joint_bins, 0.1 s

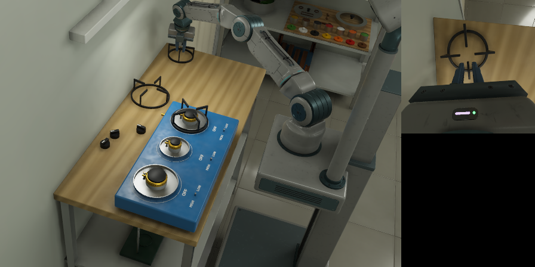R joints 37 66 13 43 -23 65 57, 664 -422 60, 3 -20 -98, -99 -16 0, 18. Torso joints 538. Base. Camera 142 1412 1246, 15 -74 -66, -95 -29 11

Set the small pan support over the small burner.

128 127 127 131 127 125 129 1 128 128 128 128
